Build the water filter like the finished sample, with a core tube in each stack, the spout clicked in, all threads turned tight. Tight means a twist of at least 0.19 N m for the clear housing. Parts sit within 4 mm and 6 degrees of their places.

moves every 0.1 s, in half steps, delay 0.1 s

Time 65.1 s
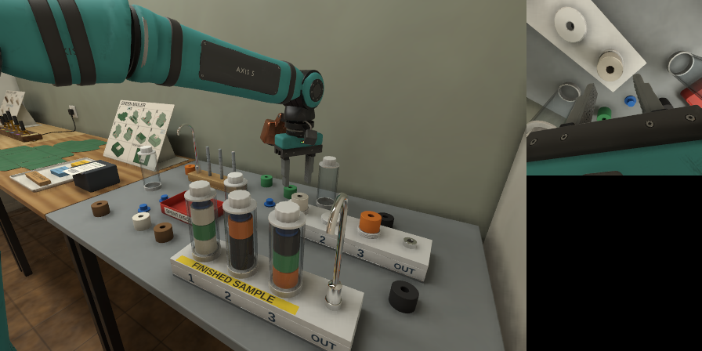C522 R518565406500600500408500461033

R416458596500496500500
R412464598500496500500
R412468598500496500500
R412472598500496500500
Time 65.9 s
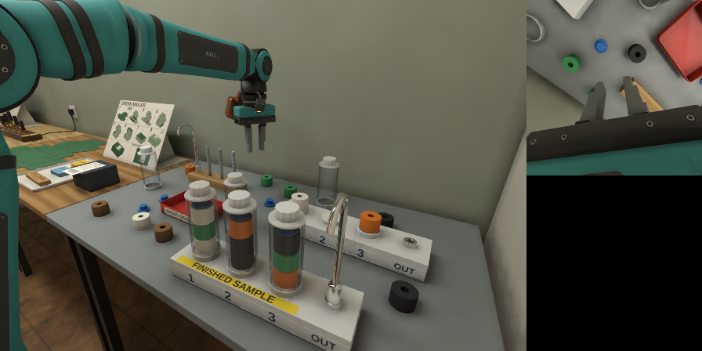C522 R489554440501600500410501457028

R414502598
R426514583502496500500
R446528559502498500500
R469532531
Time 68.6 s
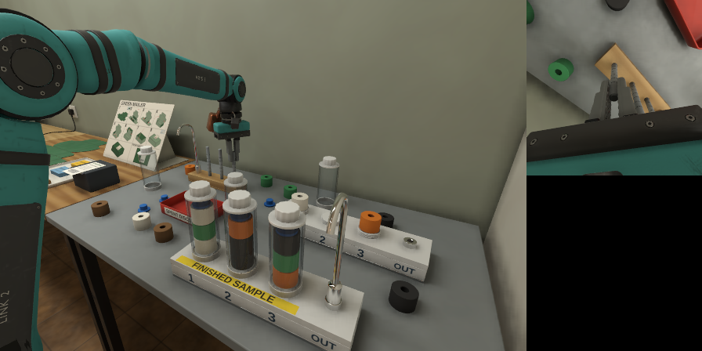C522 R473571459500600500411500454011

R500498498
R500482498
R500460498
R500432496500498500500
R505416490500496500500
R521416470500488500500
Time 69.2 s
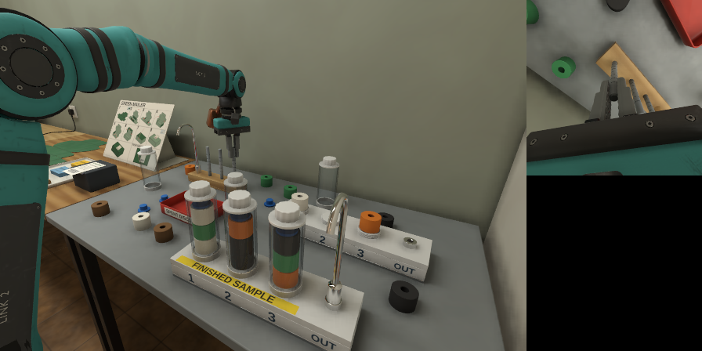C522 R473564459500600500411500454011

R543424448500478500500
R564436424500470500500
R575446413500464500500
R580456405500460500500
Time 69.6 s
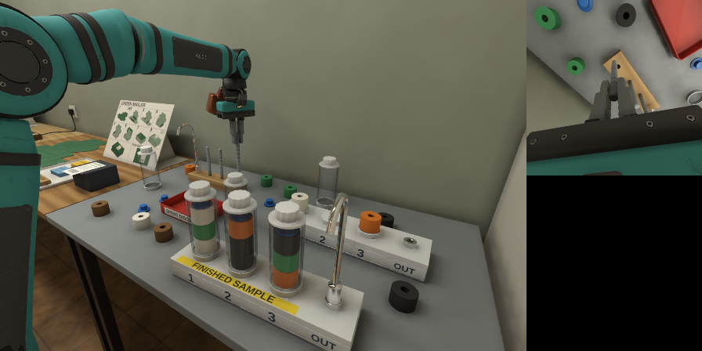C522 R481551450500600500418500442011

R580462403500458498500
R582468401498458498500
R582470399498460498500
R582474401498460500500
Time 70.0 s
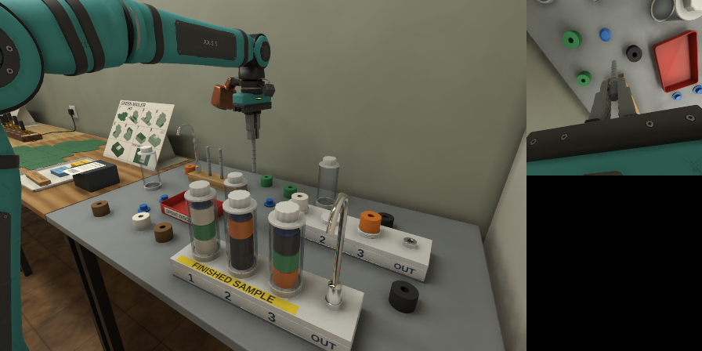C522 R495545433500600501435501424011

R582478401500458500500
R582484401500458500500
R584490400498458498500
R582498401498460498500
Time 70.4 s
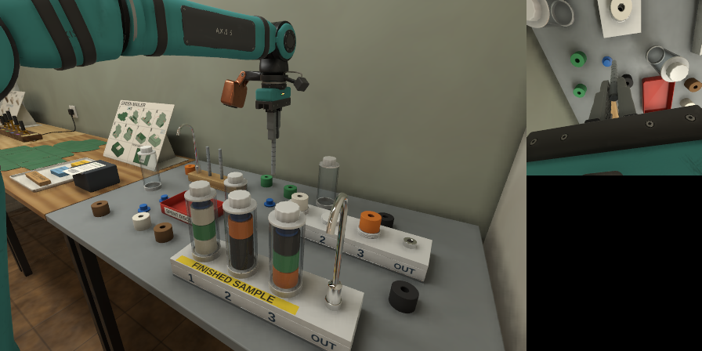C522 R509542416499600501457501410011

R575508409498462498500
R555524433498472500500
R532534459498484500500
R512530483
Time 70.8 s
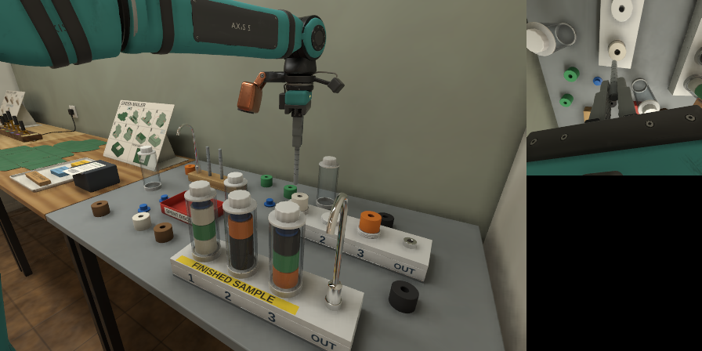C522 R521544402500600501477501403011

R503516494500498498500
hold
hold
R498496500500500500500
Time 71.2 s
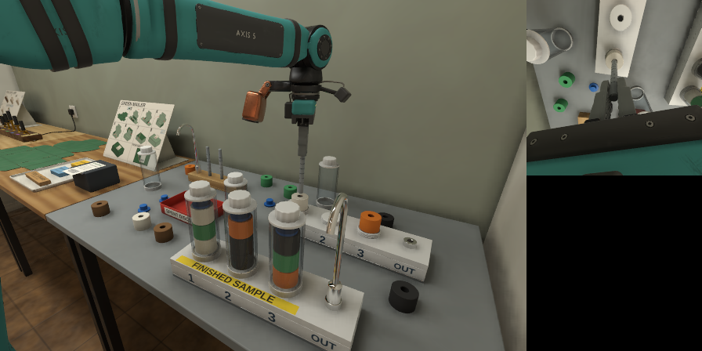C522 R523547401500600500478500402011

R498498500
R498510500500500502500
R498524500
R498542500500500502500
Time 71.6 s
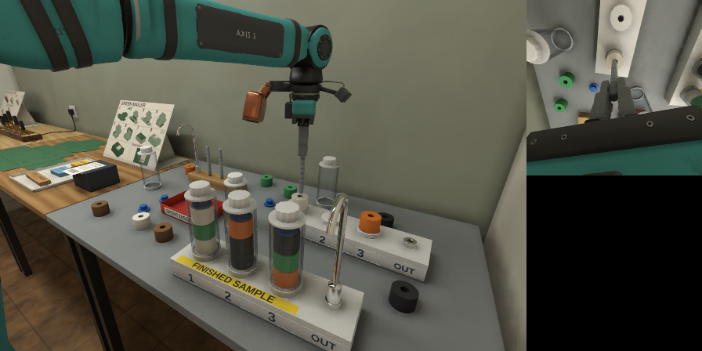C522 R523548401500600500478500402011

R496554500
R496558500
R496554500
R498546500
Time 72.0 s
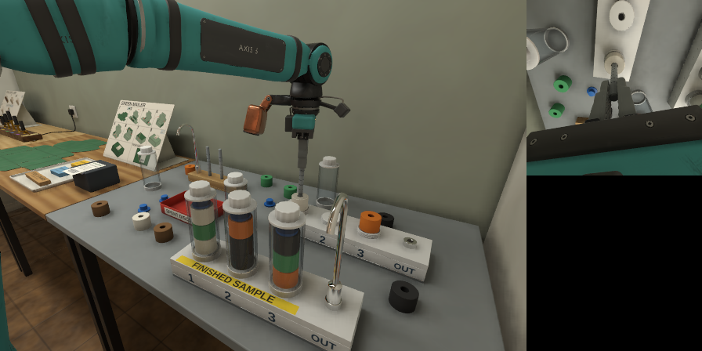C522 R523558401499600500478500402011

R498540500
R498526500
hold
hold
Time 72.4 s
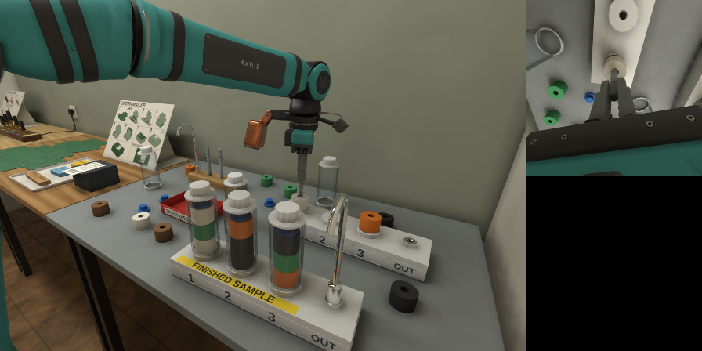C522 R523564401499600500478500402011

R498500500500500500517
hold
hold
hold
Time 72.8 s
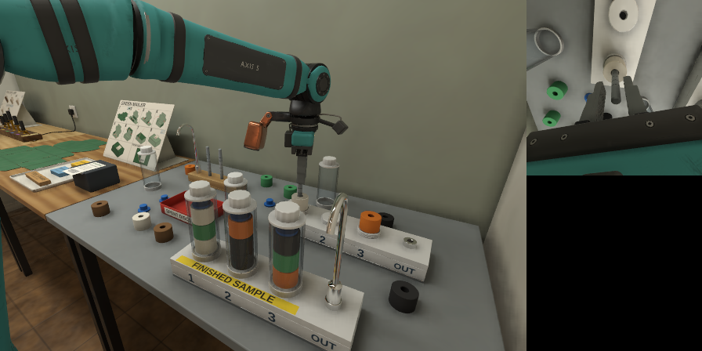C522 R523565401499600500478500402028

R496490498
R498464498
R498434500
R498410504502498500500
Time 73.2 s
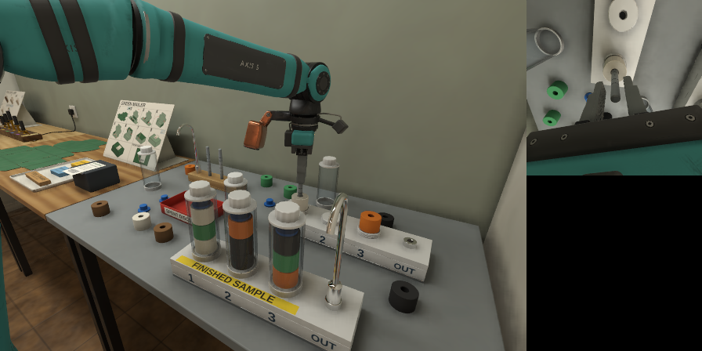C522 R523562401499600500478500402028

R496412516500496500500
R496442546500486500500
R494480578500478500530
R494522604500472500500
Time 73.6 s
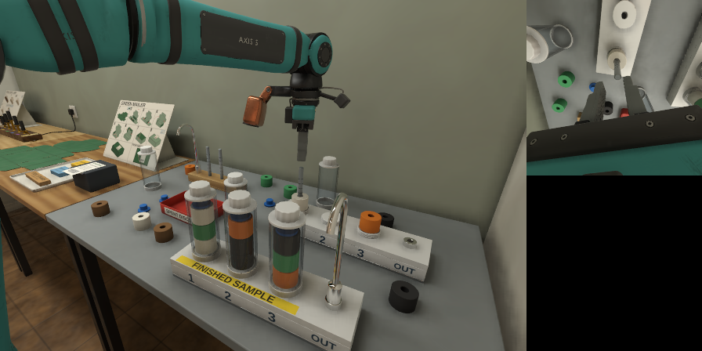C522 R522549405499600500483500401028

R493546614500470498500
R493564614500468498500
R491574610500468498500
R494582604500470498500
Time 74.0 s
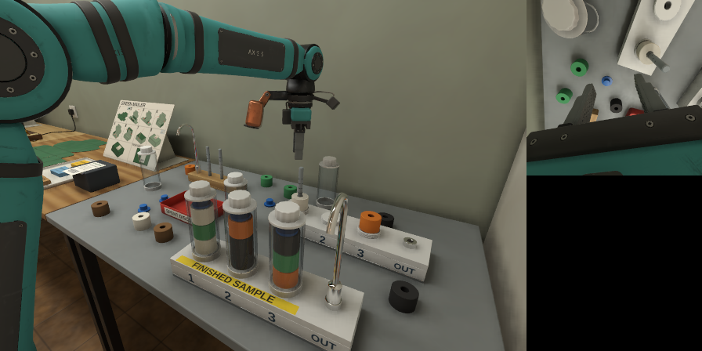C522 R522557425499600500501500400058

R495588596500474498500
R494598584502476500500
R495604570502480500500
R495596548502486500500
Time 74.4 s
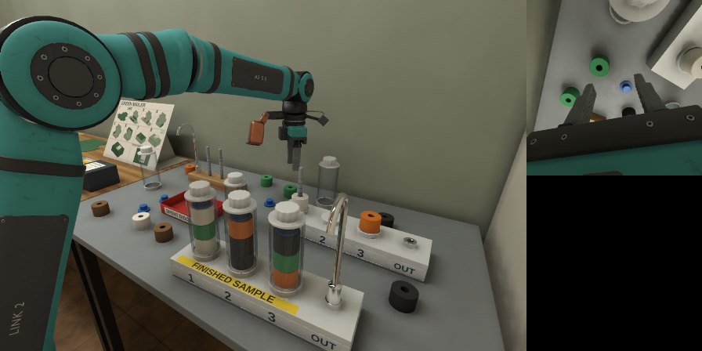C522 R521573441500600500517500401058

R497578528
R497548510
hold
hold
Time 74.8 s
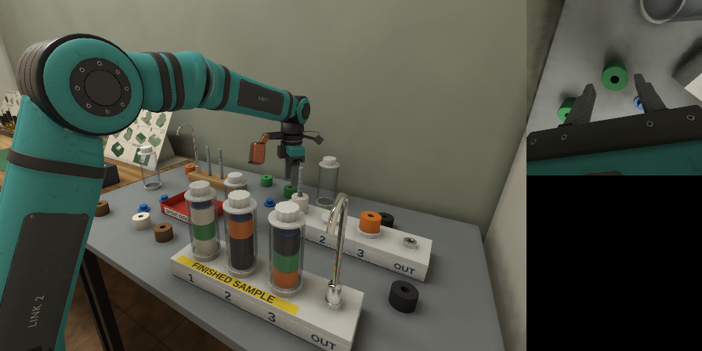C522 R521587446500600500521500402058

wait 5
R496496498
hold
hold
hold
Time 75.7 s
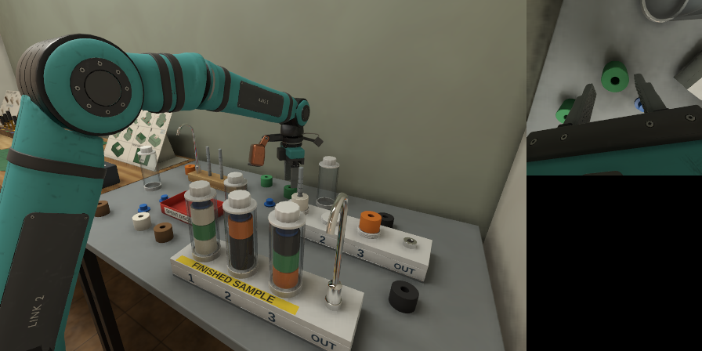C522 R521587446500600500521500402058

hold
R498514498
R498528498
R498538498
R500532498
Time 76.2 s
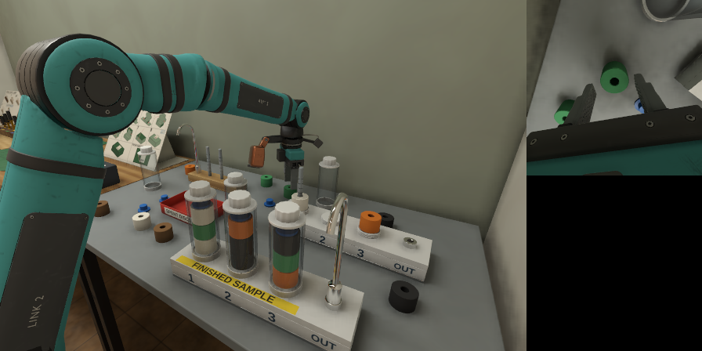C522 R521590446500600500521500402058

R498522498
R498512500500500500460
R498506500500500500460
R498502500500500500460
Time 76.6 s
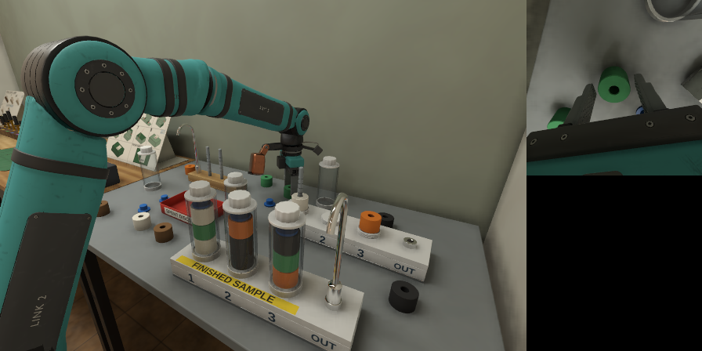C522 R521594446500600500521500402042

R498500500500500500490
R498500500500500500490
R498500500500500500490
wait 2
R498496498
R498472496
R499440492
R500406478500506500500
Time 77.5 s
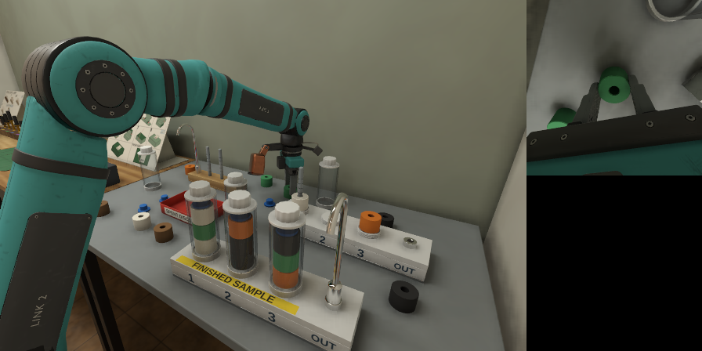C522 R521592446500600500521500402041

R500392460500510500500
R500388440500516500500
R501392428500520498500
R500398422500522498500
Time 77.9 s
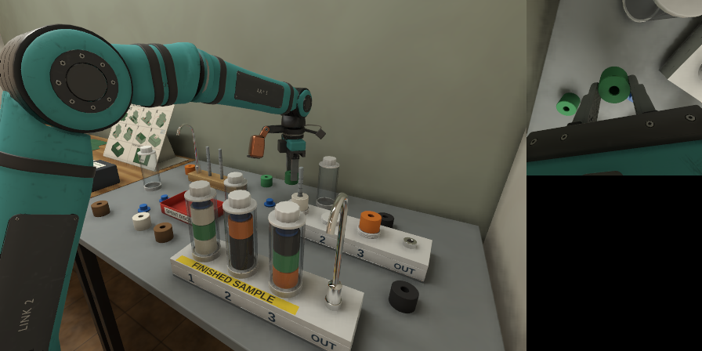C522 R521575439500600500515500401041

R500404416500524500500
R501408412500524500500
R503412408500526500500
R501418402498526500500
